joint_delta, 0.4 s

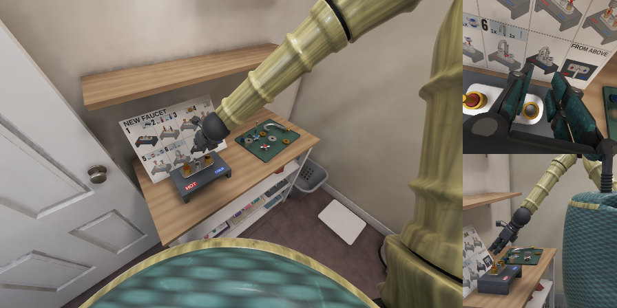R joints 139 8 47 126 56 30 105, 624 154 171, 52 38 -76, 59 -81 -1, 30. Torso joints 586. Base. Head 3 46. Camera 132 3 616, 70 4 -72, 5 -100 0

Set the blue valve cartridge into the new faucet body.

R468532441453494499483500 B500500500
